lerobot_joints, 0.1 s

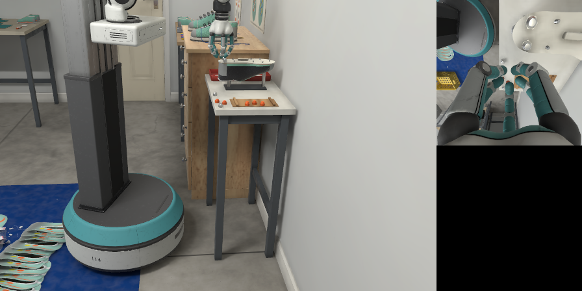R joints -22 18 128 1 34 51, 445 162 998, 0 0 -100, 87 -50 0, 24, tips 0 -20 146, 18 -6 146, 12 16 146, -11 16 146, -18 -6 146. Torso joints 772. Camera 830 -1531 1379, -20 88 -43, 97 23 3
{"j1.pos": -21.6, "j2.pos": 17.9, "j3.pos": 127.7, "j4.pos": 0.8, "j5.pos": 33.9, "j6.pos": 50.7, "grip.pos": 15, "thumb_x.pos": 0.0, "thumb_y.pos": -20.0, "thumb_z.pos": 146.2, "index_x.pos": 18.4, "index_y.pos": -6.3, "index_z.pos": 146.4, "middle_x.pos": 12.1, "middle_y.pos": 16.0, "middle_z.pos": 146.3, "ring_x.pos": -11.0, "ring_y.pos": 16.2, "ring_z.pos": 146.2, "little_x.pos": -18.1, "little_y.pos": -5.8, "little_z.pos": 146.4, "t1.pos": 771.7}

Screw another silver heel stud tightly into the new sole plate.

{"j1.pos": -20.0, "j2.pos": 17.4, "j3.pos": 128.9, "j4.pos": 0.8, "j5.pos": 33.3, "j6.pos": 25.1, "grip.pos": 15, "thumb_x.pos": 0.0, "thumb_y.pos": -19.3, "thumb_z.pos": 146.3, "index_x.pos": 18.6, "index_y.pos": -6.3, "index_z.pos": 146.4, "middle_x.pos": 12.3, "middle_y.pos": 15.9, "middle_z.pos": 146.4, "ring_x.pos": -12.1, "ring_y.pos": 16.2, "ring_z.pos": 146.2, "little_x.pos": -18.4, "little_y.pos": -6.0, "little_z.pos": 146.5, "t1.pos": 771.7}
